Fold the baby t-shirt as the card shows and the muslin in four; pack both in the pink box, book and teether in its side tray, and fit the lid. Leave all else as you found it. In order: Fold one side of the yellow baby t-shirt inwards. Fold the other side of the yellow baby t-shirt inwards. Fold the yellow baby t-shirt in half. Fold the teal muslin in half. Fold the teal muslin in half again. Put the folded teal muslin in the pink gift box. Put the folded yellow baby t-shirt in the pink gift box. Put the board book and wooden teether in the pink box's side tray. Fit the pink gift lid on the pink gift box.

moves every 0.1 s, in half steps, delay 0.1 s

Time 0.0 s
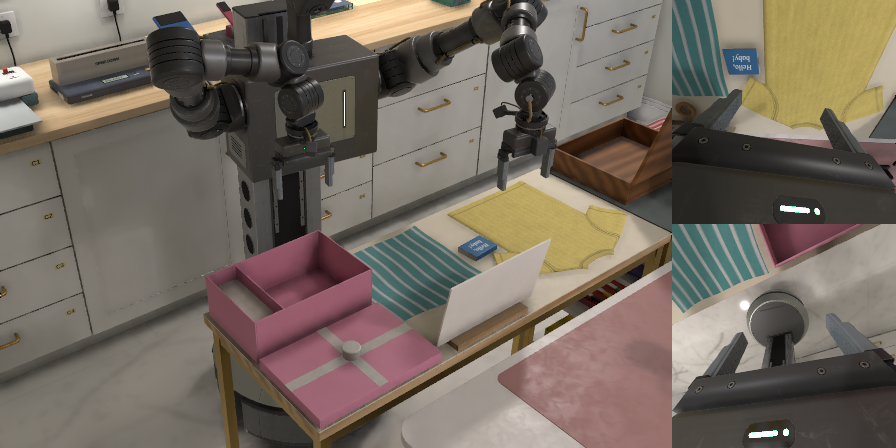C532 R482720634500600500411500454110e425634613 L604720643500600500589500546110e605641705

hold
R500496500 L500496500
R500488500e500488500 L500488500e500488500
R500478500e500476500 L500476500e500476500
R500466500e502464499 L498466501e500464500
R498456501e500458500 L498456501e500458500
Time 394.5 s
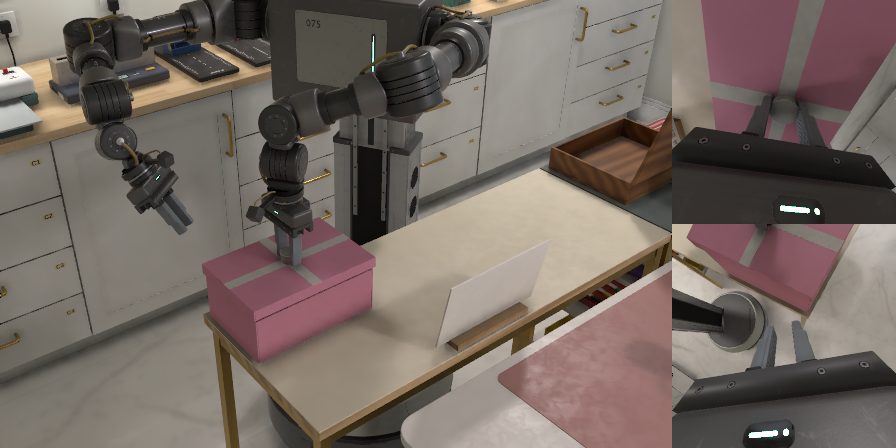C532 R424717593556582487477500403023e370646662 L476727579500600500439500579035e532633577

hold
L500500500
L502502499
hold
L502502499
L500504500
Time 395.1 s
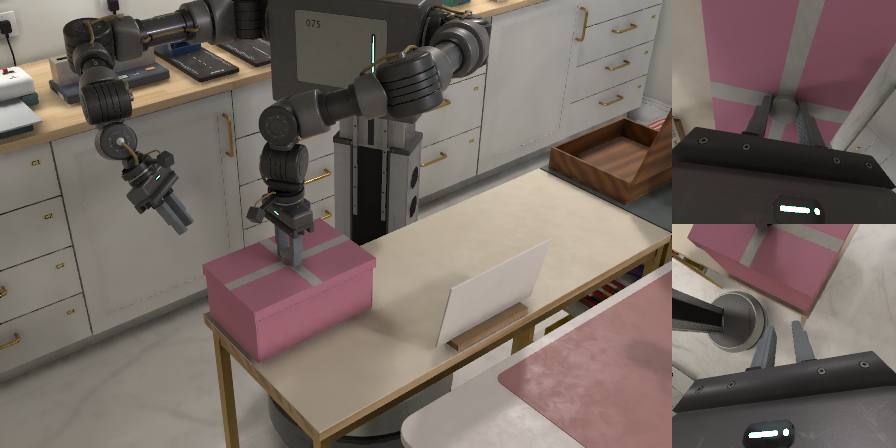C532 R424717593556582487477500403023e370646662 L476727579500600500439500579035e532633576

L500506500
L500506500
L500504500
L500504500
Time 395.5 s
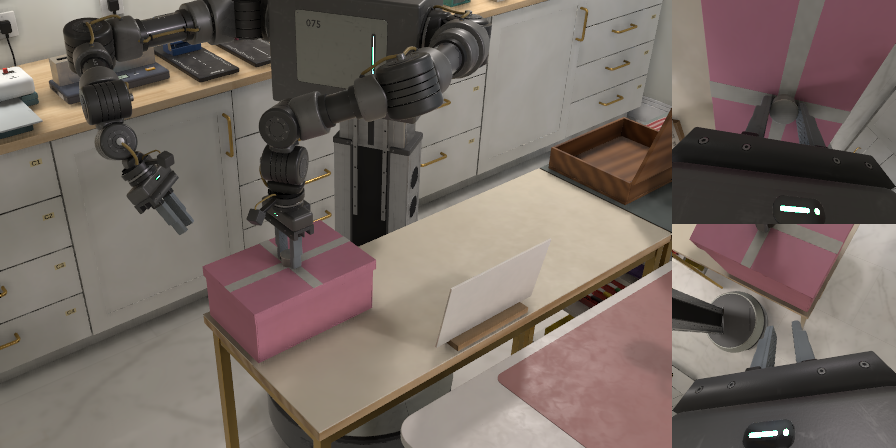C532 R424717593556582487477500403023e370646662 L476728579500600500439500579035e532634576

L500504500
L500506500
L500506500
L501506502
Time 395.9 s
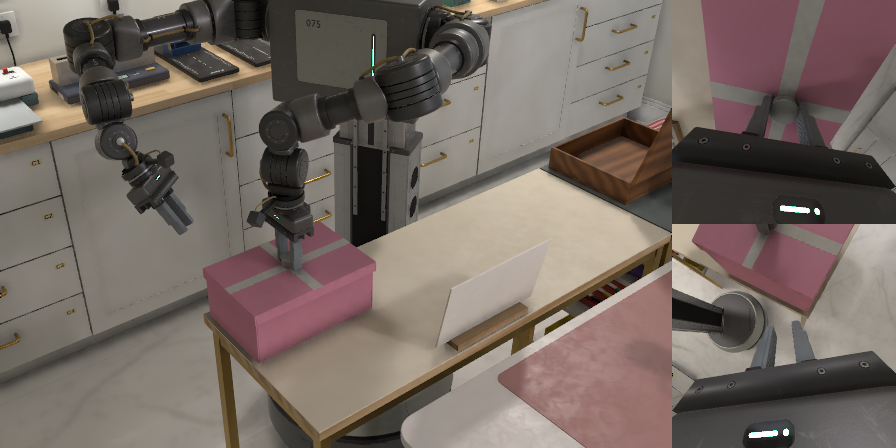C532 R424717593556582487477500403023e370646662 L476729579500600500439500579035e532635576

L501504502
L500504500
L500506500
L498506501
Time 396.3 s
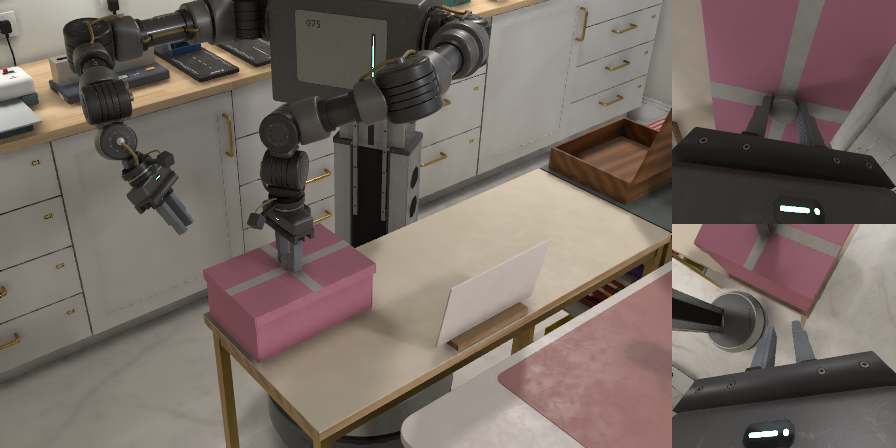C532 R424717593556582487477500403023e370646662 L477730579500600500439500579035e532636576

L500506500
L500506500
L501506502
L500504500
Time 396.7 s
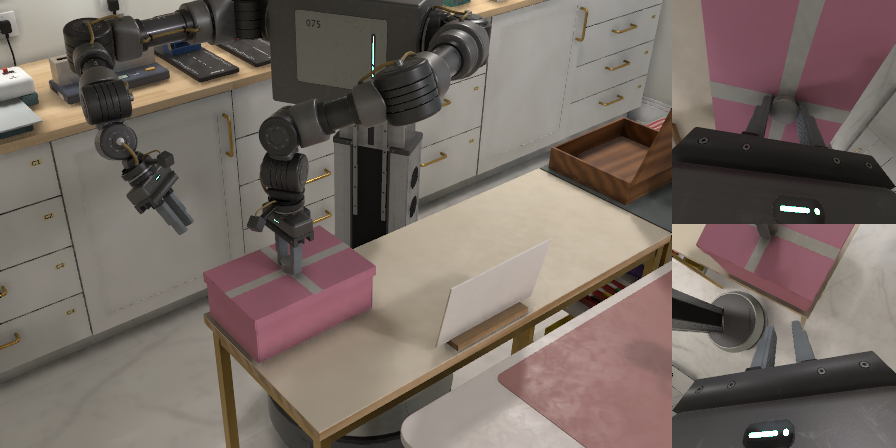C532 R424717593556582487477500403023e370646662 L476732579500600500439500579035e532637576

L500504500
L500504500
L501506502
L500506500
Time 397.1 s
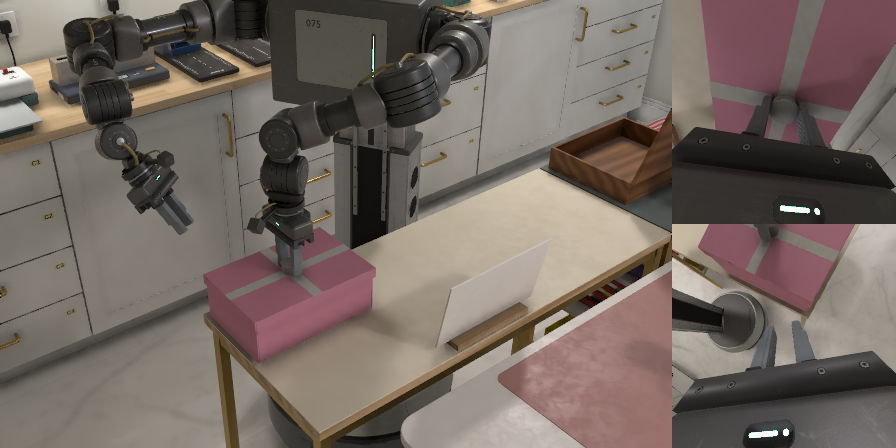C532 R424717593556582487477500403023e370646662 L476733579500600500439500579035e532638576

L500498500
L500498500
hold
hold
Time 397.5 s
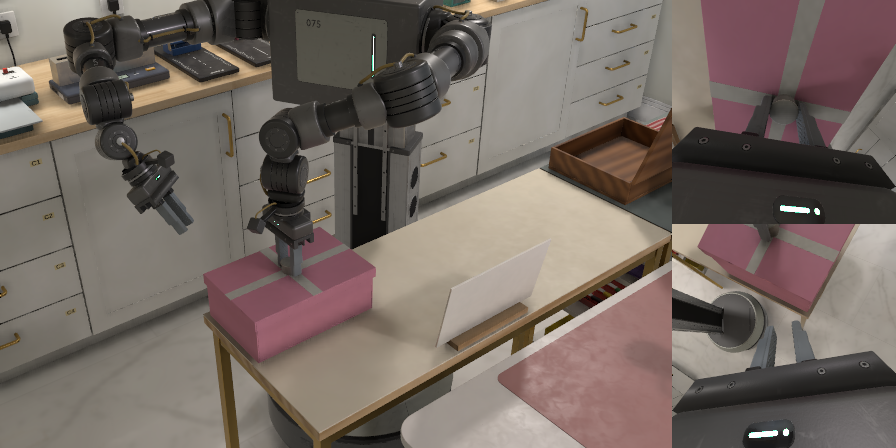C532 R424717593556582487477500403023e370646662 L476733579500600500439500579035e532638576

hold
hold
L500500500
L500506500
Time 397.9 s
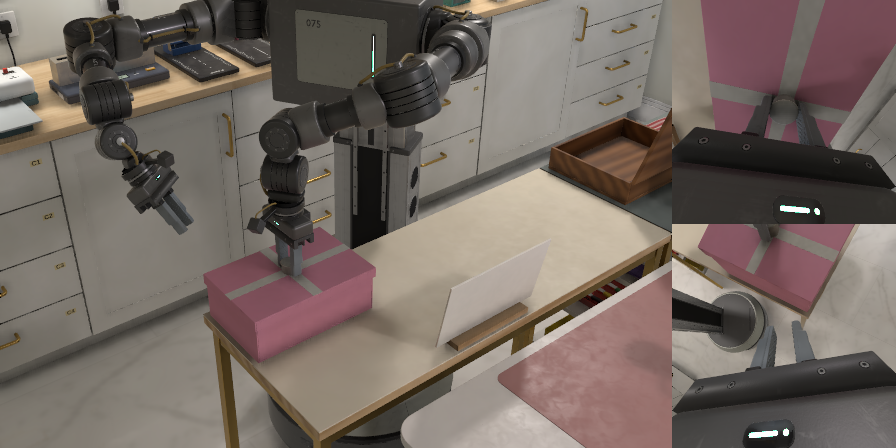C532 R424717593556582487477500403023e370646662 L476733579500600500439500579035e532638576

L500510500
L500514500
hold
hold
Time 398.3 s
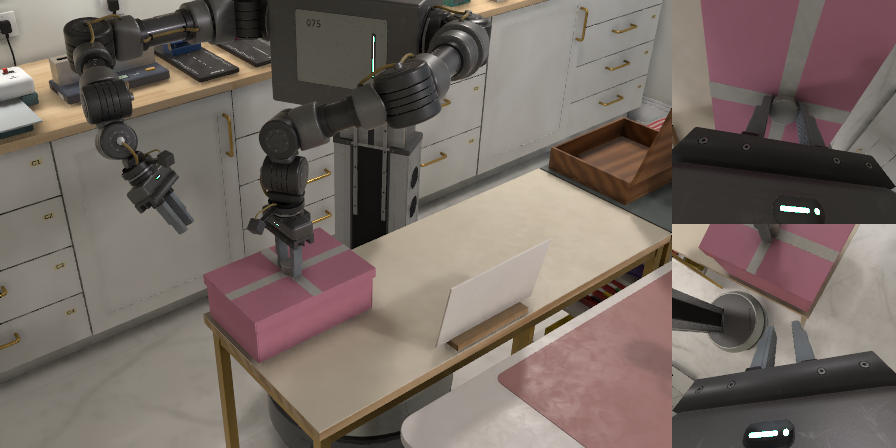C532 R424717593556582487477500403023e370646662 L476733579500600500439500579035e531638576

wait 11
L502508499
L502506499
L500502500
L500500500
